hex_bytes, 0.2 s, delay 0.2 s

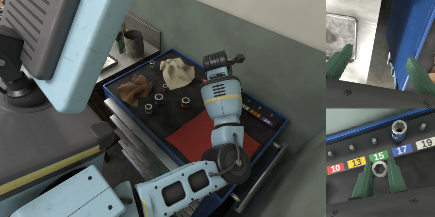R 262 543 559, 43 83 35, 63 0 -77, 22. L -225 519 808, 4 100 3, 66 0 -75, 88. Base. Camera 761, 1 78 63, 100 -1 0

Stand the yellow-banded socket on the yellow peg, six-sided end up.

8C67408DC89F80773DFE5800800800800800800343800800800
